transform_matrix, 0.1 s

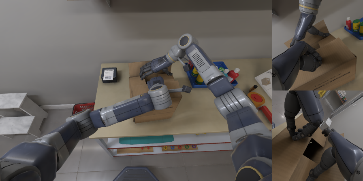R 591 -107 295, 12 2 -99, -19 98 0, 96, tips 16 -37 106, 21 130 107, 4 130 108, -12 130 105, -31 125 83. L 500 -120 294, 21 -20 -96, -97 -11 -19, 0, tips 15 -42 123, 22 -53 125, 4 -49 123, -12 -48 120, -28 -54 109. Base. Head 1 53. Camera 107 0 823, 60 1 -80, 1 -100 0
right matrix: -0.975 -0.187 0.124 0.591 -0.185 0.982 0.022 -0.107 -0.126 -0.001 -0.992 0.295; gripper: 0.096; thumb: 0.016 -0.037 0.106; index: 0.021 0.130 0.107; middle: 0.004 0.130 0.108; ring: -0.012 0.130 0.105; little: -0.031 0.125 0.083
left matrix: 0.068 -0.975 0.213 0.500 -0.974 -0.111 -0.197 -0.120 0.216 -0.194 -0.957 0.294; gripper: 0.000; thumb: 0.015 -0.042 0.123; index: 0.022 -0.053 0.125; middle: 0.004 -0.049 0.123; ring: -0.012 -0.048 0.120; little: -0.028 -0.054 0.109
base: 0.000 0.000 0.000
head: 0.010 0.931

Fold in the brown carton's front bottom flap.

right matrix: -0.963 -0.203 0.179 0.599 -0.200 0.979 0.036 -0.103 -0.182 -0.001 -0.983 0.328; ring: -0.013 0.131 0.105; little: -0.031 0.126 0.083
left matrix: 0.064 -0.977 0.204 0.496 -0.974 -0.106 -0.201 -0.122 0.218 -0.186 -0.958 0.288; gripper: 0.011; thumb: 0.015 -0.033 0.124; index: 0.021 -0.060 0.125; middle: 0.004 -0.058 0.125; ring: -0.013 -0.058 0.122; little: -0.028 -0.060 0.109
